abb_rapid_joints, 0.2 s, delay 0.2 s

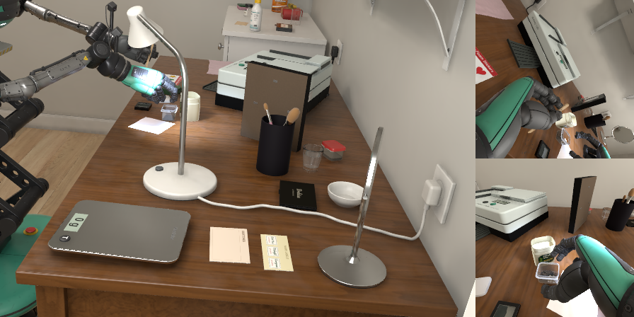R joints 34 28 -53 111 1 -55 88, 524 30 69, 26 57 -78, 96 -21 16, 55, tips 15 12 124, 24 82 126, 6 82 125, -10 40 66, -21 39 60. L joints -33 50 11 126 5 0 138, 453 243 141, 54 -84 -3, -82 -53 23, 0, tips 15 -41 124, 24 -54 125, 5 -53 125, -11 -43 56, -22 -42 51. Torso joints 220. Base. Camera 737 -1382 529, 1 91 -41, 100 3 9
T_ROB_R: MoveAbsJ [33.7,28.0,-53.1,111.3,0.6,-55.4,88.4], vmax, fine, tool0;
T_ROB_R: g_MoveTo 55.1;
T_ROB_R: Set_thumb [14.9,11.6,124.4];
T_ROB_R: Set_index [23.8,81.7,125.6];
T_ROB_R: Set_middle [6.5,81.6,125.4];
T_ROB_R: Set_ring [-9.9,40.2,65.7];
T_ROB_R: Set_little [-21.3,38.7,59.8];
T_ROB_L: MoveAbsJ [-32.9,50.1,10.7,126.4,5.5,-0.2,138.2], vmax, fine, tool0;
T_ROB_L: g_MoveTo 0.0;
T_ROB_L: Set_thumb [14.8,-41.5,124.4];
T_ROB_L: Set_index [23.9,-53.6,125.2];
T_ROB_L: Set_middle [4.9,-53.0,124.8];
T_ROB_L: Set_ring [-10.6,-42.9,56.2];
T_ROB_L: Set_little [-22.0,-41.7,50.6];
Set_torso [219.6];
Set_base [0.0,0.0,0.0];

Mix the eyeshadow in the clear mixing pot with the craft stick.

T_ROB_R: MoveAbsJ [29.5,30.0,-49.8,107.3,-3.2,-41.3,95.5], vmax, fine, tool0;
T_ROB_R: g_MoveTo 55.3;
T_ROB_R: Set_thumb [15.0,11.7,124.4];
T_ROB_R: Set_index [23.8,82.6,125.5];
T_ROB_R: Set_middle [6.4,82.5,125.4];
T_ROB_R: Set_ring [-10.0,40.2,65.8];
T_ROB_R: Set_little [-20.6,38.8,59.4];
T_ROB_L: MoveAbsJ [-32.9,50.1,10.6,126.3,5.4,-0.2,138.2], vmax, fine, tool0;
T_ROB_L: Set_thumb [16.4,-59.5,117.3];
T_ROB_L: Set_index [21.9,-45.2,121.9];
T_ROB_L: Set_middle [4.9,-44.1,119.9];
T_ROB_L: Set_ring [-10.8,-43.2,56.1];
T_ROB_L: Set_little [-21.7,-41.7,50.6];
